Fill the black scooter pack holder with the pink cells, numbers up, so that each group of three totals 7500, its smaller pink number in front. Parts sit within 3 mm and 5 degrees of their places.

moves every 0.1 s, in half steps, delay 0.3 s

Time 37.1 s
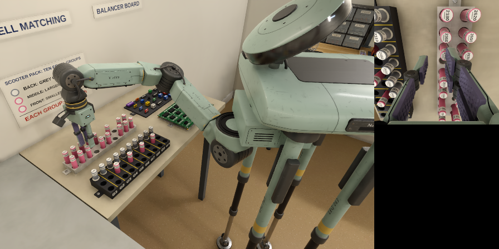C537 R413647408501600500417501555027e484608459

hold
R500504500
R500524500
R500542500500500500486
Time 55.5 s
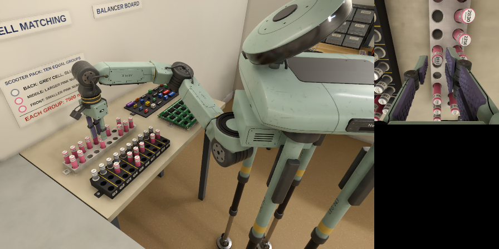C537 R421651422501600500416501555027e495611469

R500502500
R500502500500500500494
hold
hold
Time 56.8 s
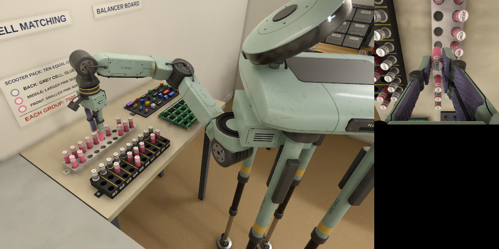C537 R422638421500600500417500555016e495605466

R550498451
R551506450
R556514443
R557526441
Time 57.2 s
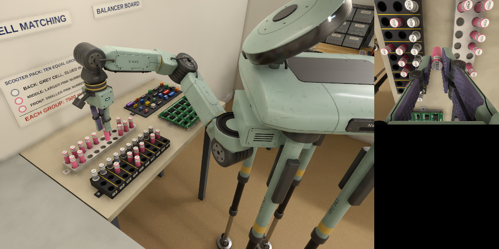C537 R434630410500600500416500555016e498600465

R541546458
R522562479
R507554494
R501538498
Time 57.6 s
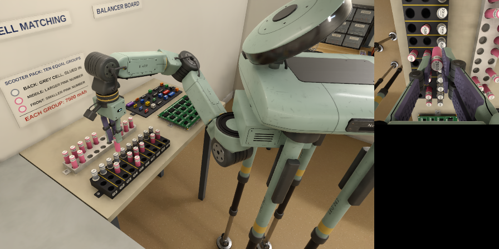C537 R447635396500600501416500555016e500599465

R500518500
hold
R500500500
hold
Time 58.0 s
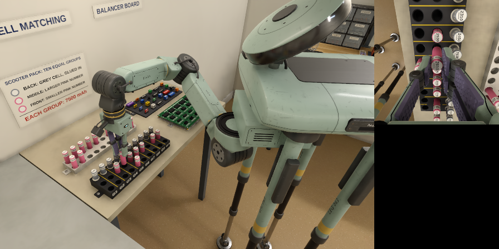C537 R448645395501600500416501555016e499602467

R500502500
R500510500
R499522502
R499534502
R500540500
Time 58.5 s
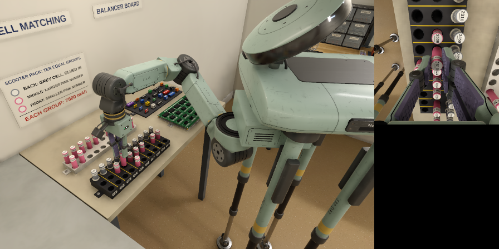C537 R448646395500600500416500555016e499602467

R500528500
R500514500500500500510
R500504500500500500506
hold
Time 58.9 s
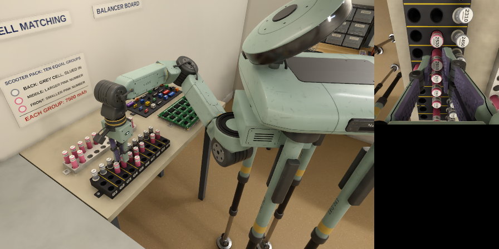C537 R448652395501600500416500555016e499605468

hold
hold
hold
hold
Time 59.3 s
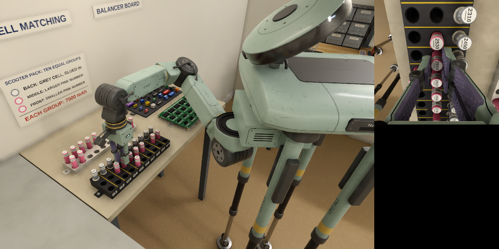C537 R448654395500600500417500555016e499606469

hold
R500470500
R496442505
R472442525
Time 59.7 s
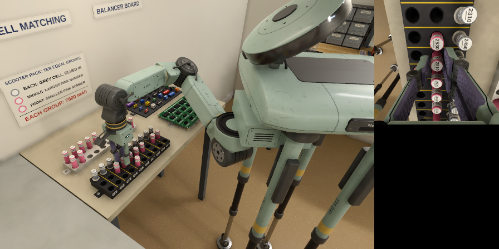C537 R448654395501600500416501555022e499606469

R447458550500500500505
R430480564
R427494567
R427502567
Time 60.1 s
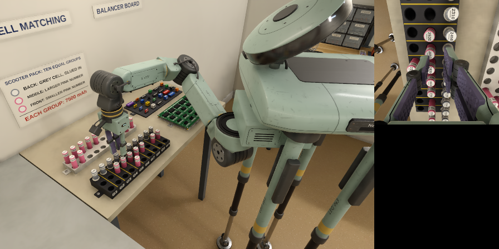C537 R442643400501600500416501555022e499603468

R426508569
R424512570
R427514567
R442520552
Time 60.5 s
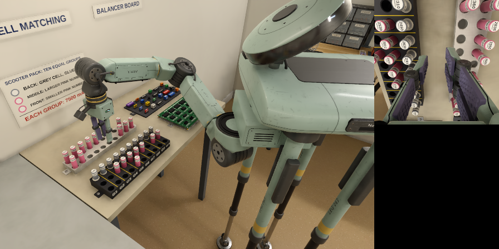C537 R429642413501600499416501555027e497605467

R459524537
R480518518
R493508506501500503500
hold
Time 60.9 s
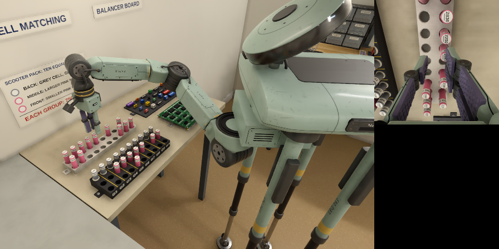C537 R415646426501600499416502555027e492609466

hold
R500522500
R498542499500500500486
R498536499
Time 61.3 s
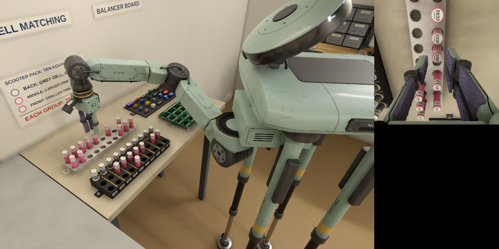C537 R413647428500600500416500555027e491610466

R500516500
hold
hold
R500472500
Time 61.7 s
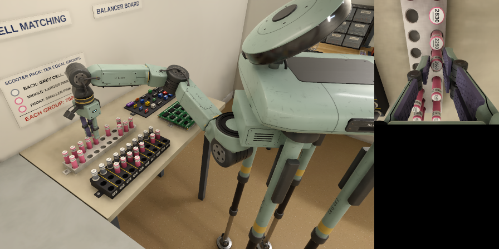C537 R413654428500600500416500555017e491613467

R500440500500500500494
R502418494
R505412487
R516426461
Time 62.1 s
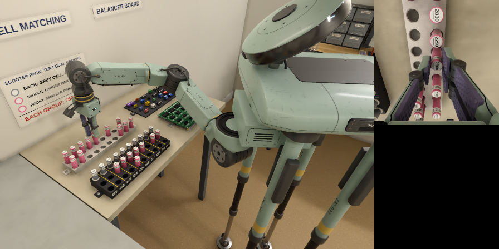C537 R413648428500600500416500555016e491610466

R528452432
R537474411
R541486406
R541494405
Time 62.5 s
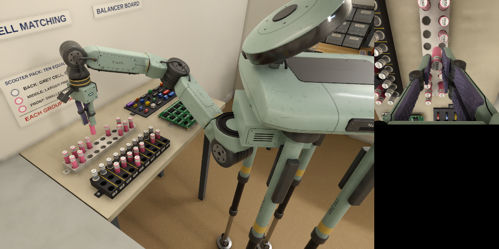C537 R415633422500600500416500555016e490604462

R540498404
R540502404
R540506404
R540514408e466508471
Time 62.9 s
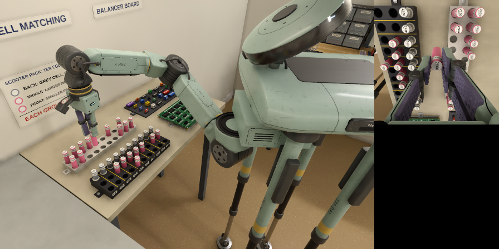C537 R424630401500600500416500555016e489599457

R535526421e464520477
R523548445
R511560472
R504552491
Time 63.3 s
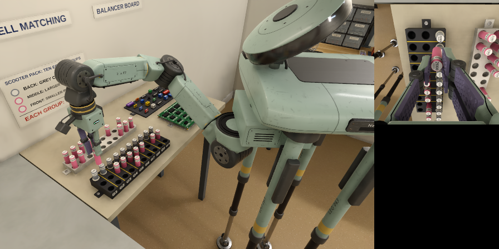C537 R433633380500600500416500555016e484597451

R501538498
R499520502
hold
hold
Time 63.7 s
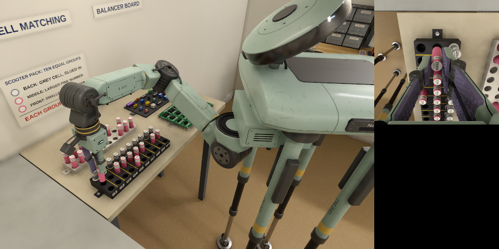C537 R435645375500600500416500555016e480603451

hold
R500510500
R498522499
R497534501
R500538500
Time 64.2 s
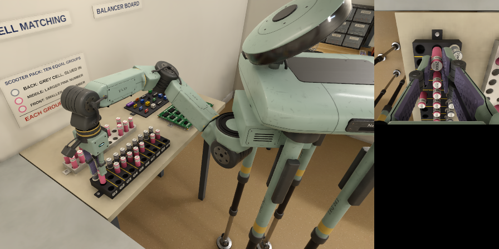C537 R435645375500600500416500555016e480603451

R500528500
R500514500500500500510
R500504500500500500506
hold
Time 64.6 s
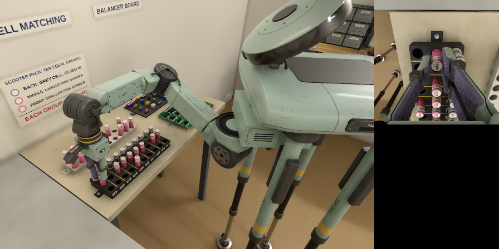C537 R435653375500600500416500555016e479607452

hold
hold
hold
hold
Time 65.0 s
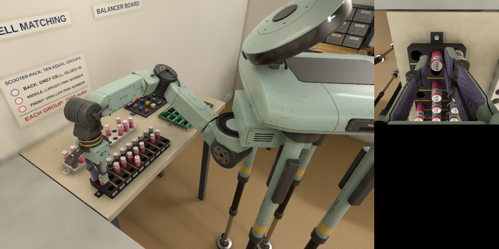C537 R435654375500600500416500555026e479607452

hold
hold
R500472500
R496444505
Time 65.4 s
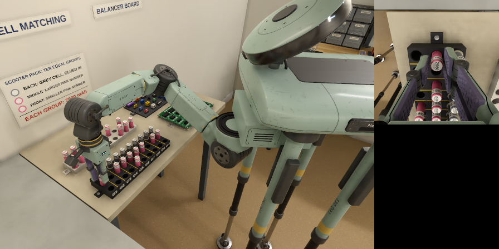C537 R435654375500600500416500555022e479607452

R470442520
R438458540500500500505
R420478552
R420494553
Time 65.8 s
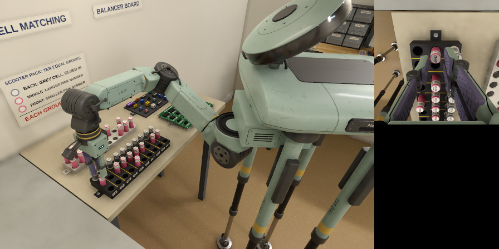C537 R434646376500600500416500555022e480604452

R418504553
R417508555
R416512556
R420514552
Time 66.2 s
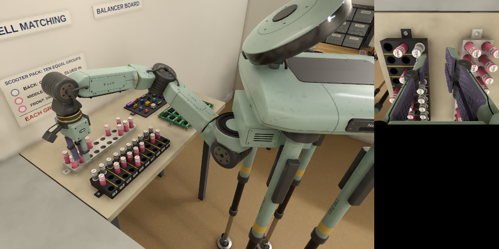C537 R417642387501600499416501555027e478605450

R436522541
R453526530
R476518516
hold
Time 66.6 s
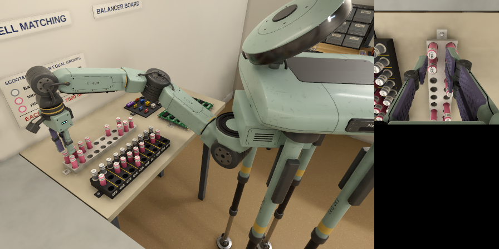C537 R399645399501600499417501555027e472609444

hold
R499500502
R497504501
R498524499
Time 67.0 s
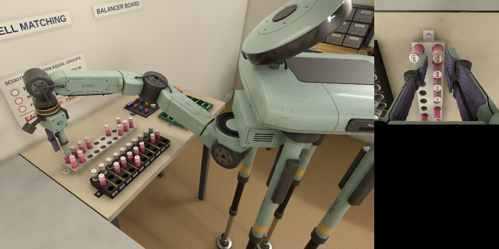C537 R396647401501600500416501555027e471610444

R500542500500500500486
R500536500
R500516500
hold
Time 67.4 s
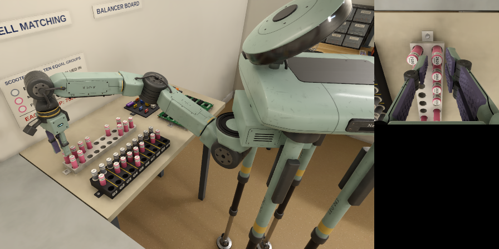C537 R395651401500600500416500555027e471611444

R500502500500500500494
hold
hold
R500472500
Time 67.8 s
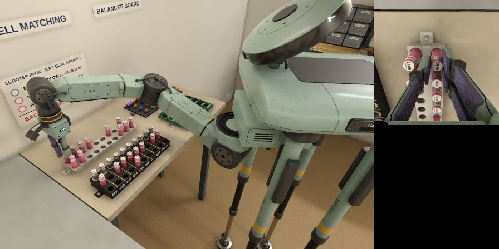C537 R395654401500600500416500555016e471613446

R500440500
R504416500
R513412501
R543428505
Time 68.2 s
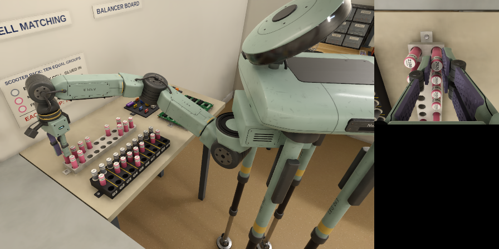C537 R395648401500600500417500555016e471610444

R574450509
R588474512
R594488513
R596496514
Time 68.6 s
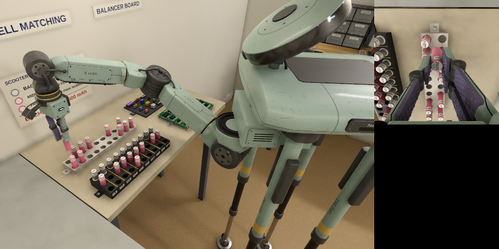C537 R402633401500600500416500555016e474604443

R594498513
R592500512
R594500513
R594502513
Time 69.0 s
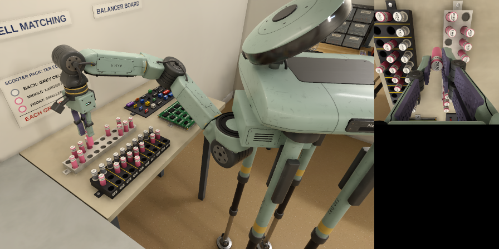C537 R424630404499600500416499555016e490601459

R595504511
R595504511
R594506513
R592514512
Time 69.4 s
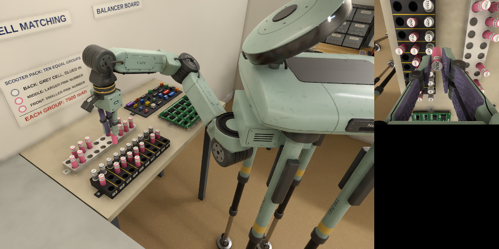C537 R442631407499600500416499555016e500601467

R589526511
R562546508
R533562505
R512558503
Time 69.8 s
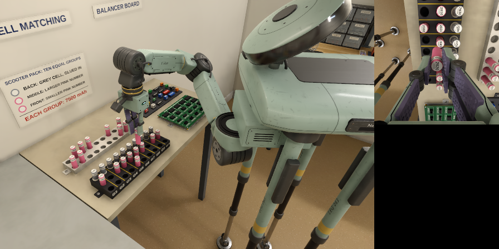C537 R465634410499600500416499555016e517604476

R504538500
R500518500
hold
R500500500
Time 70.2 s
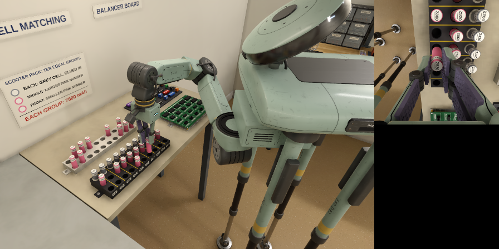C537 R469644410500600500416500555016e520609480

hold
R500502500
R500512500
R500522500
R500534500
R500538500
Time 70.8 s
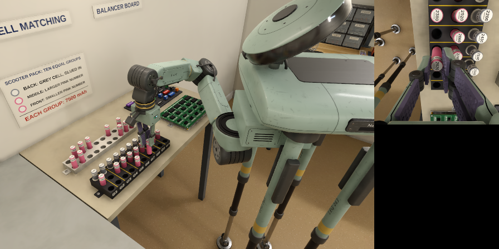C537 R469646410500600500416500555016e520611480

R500528500
R498512499500500500510
R500504500500500500506
hold
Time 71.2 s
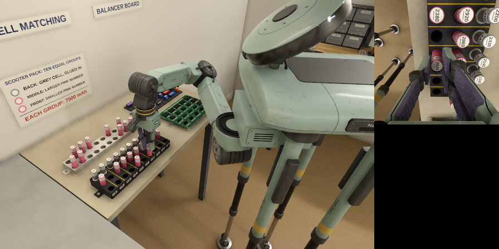C537 R469653410500600500416500555016e520614481

hold
hold
hold
R500470500
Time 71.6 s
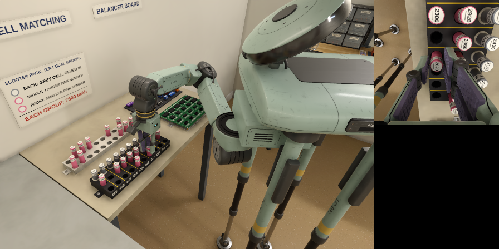C537 R469654410500600500416500555022e520615482

R495444502
R468444519
R440458540500500500505
R423478551e480494492
R421494550e490476487
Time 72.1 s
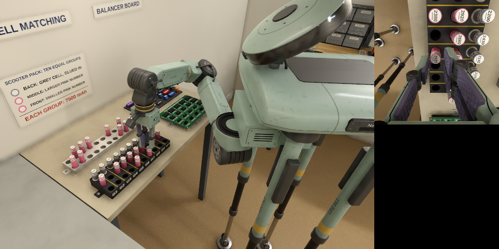C537 R468647411500600500416500555022e519612481

R420500552e488478487
R419502555
R417506555
R420508552
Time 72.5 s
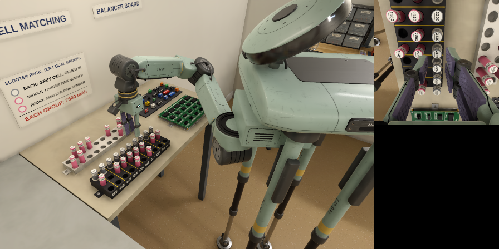C537 R449642423501600500417501555027e515608478

R421510550
R423512551
R438518541
R456524529
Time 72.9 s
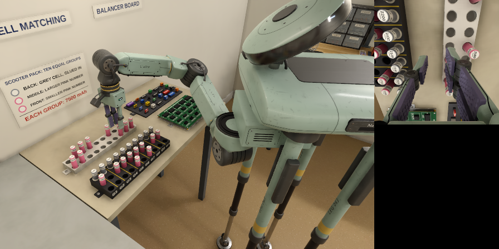C537 R434643433501600499416501555027e509610476

R477518514
hold
hold
hold
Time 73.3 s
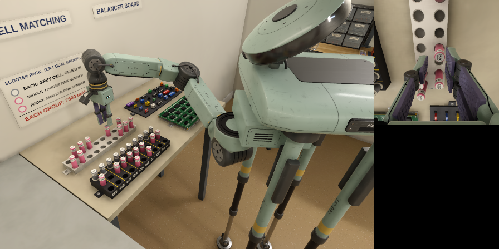C537 R422647441501600499416501555027e501613474

R500522500
R500542500500500500486
R500536500
R500516500
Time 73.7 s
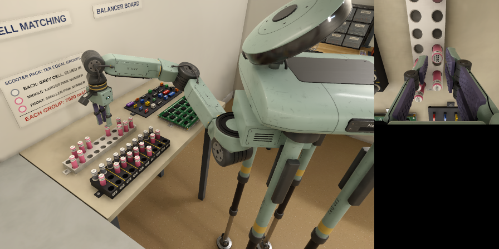C537 R422648441500600500416500555027e502613474

hold
R500502500500500500494
hold
hold
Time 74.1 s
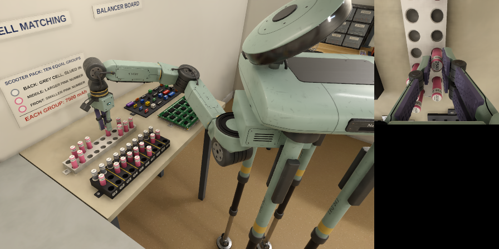C537 R422654441500600500416500555016e502616475

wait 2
R500472500
R500440500
R502416496
R503410486
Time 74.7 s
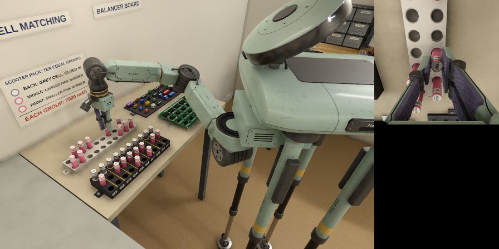C537 R422654441500600500416500555016e502616475

R513428458
R521452429
R525472413
R526490411
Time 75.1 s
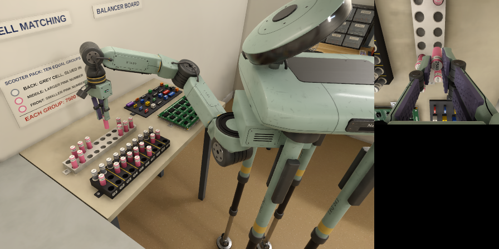C537 R422636439500600500417500555016e500606470

R527496409
R526498411
R527498409
R526498411
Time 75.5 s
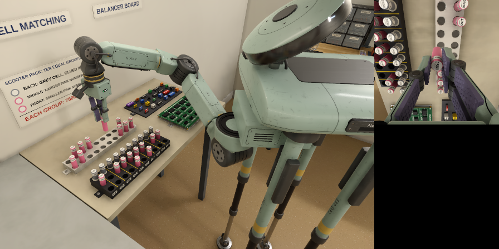C537 R428631420500600500416500555016e498601466

R526500411
R527502409
R526504411e459504468
R525506413e454510466
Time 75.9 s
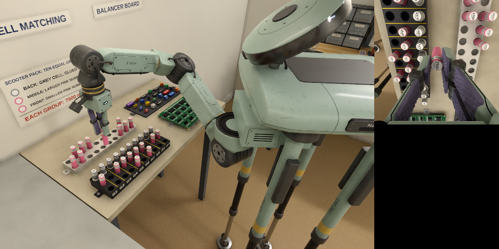C537 R434630400500600500417500555016e493597460

R526514411e460500460
R525524417500500500500e460508462
R518544445e458536481
R507560473e470542499
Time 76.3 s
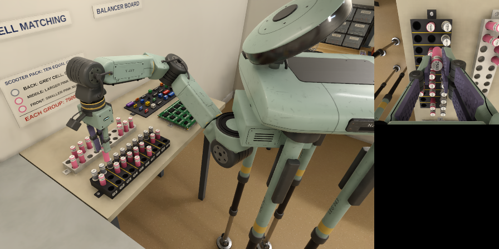C537 R439631383500600500417500555016e487598454

R502554490
R502536496
R500518500
hold
